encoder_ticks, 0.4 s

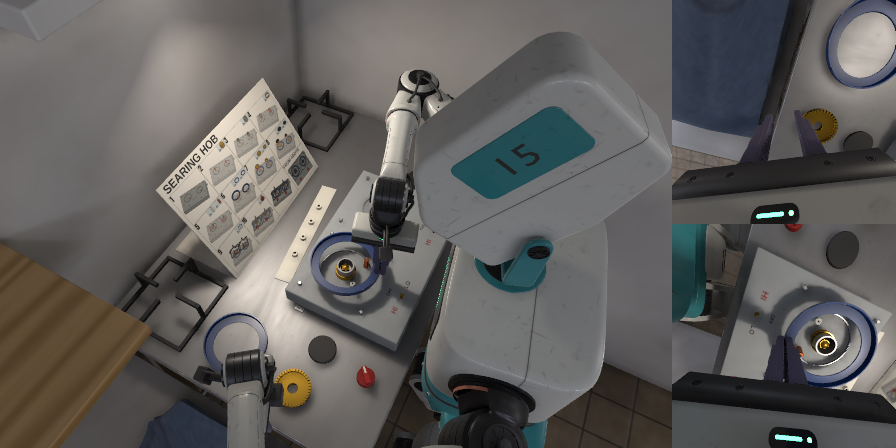R joints 90 40 -89 138 -88 91 2, 277 -126 106, 0 -1 -100, 99 11 0, 3. L joints 106 54 -118 117 -88 73 -102, 400 240 53, 0 0 -100, 29 -96 0, 38. Torso joints 382. Base. Camera 184 416 1032, 20 -55 -81, -94 -33 -1
3076,2501,1041,3618,1042,3086,2071,3,3251,2658,708,3380,1041,2874,888,38,382,0,0,2048

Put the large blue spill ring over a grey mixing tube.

3026,2506,997,3620,955,3058,2069,0,3251,2658,708,3380,1041,2873,887,38,383,0,0,2048
